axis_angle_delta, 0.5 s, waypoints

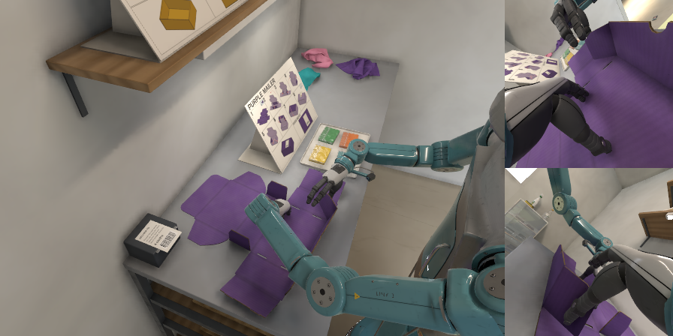R 457 -94 859, 18 64 -75, 20 72 67, 96, tips 16 -14 122, 21 103 125, 4 106 125. L 549 4 796, 3 -4 -100, -4 100 -4, 96, tips 15 10 122, 21 -105 124, 5 -101 126. Base. Camera 279 606 1667, 38 -62 -68, -86 -50 -2

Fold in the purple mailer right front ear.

right position: 0.5 5.9 0.3; rotation: 0.00 0.00 1.00 9.8; thumb: -0.3 0.3 0.0; index: 0.0 0.2 -0.1; middle: 0.0 0.0 0.0
left position: -0.5 0.3 -1.9; rotation: 0.83 0.54 0.16 2.6; gripper: 9.6; thumb: 0.5 -0.1 0.1; index: 0.0 0.0 0.0; middle: -0.1 -1.2 0.0
base: 0.0 0.0 0.0
